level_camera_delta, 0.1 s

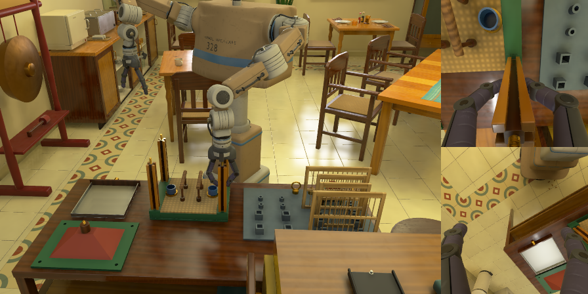R -377 525 1548, 0 100 1, 78 0 -62, 126, tips 0 -74 146, 0 74 147. L 1 699 1065, 1 100 0, 100 -1 -7, 18, tips 0 17 146, 0 -17 146. Base. Camera 854, 0 47 88, 100 1 0

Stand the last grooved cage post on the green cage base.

R500500500500500500500i500500500 L500498500500500500508t500507500i500494500 B500500500
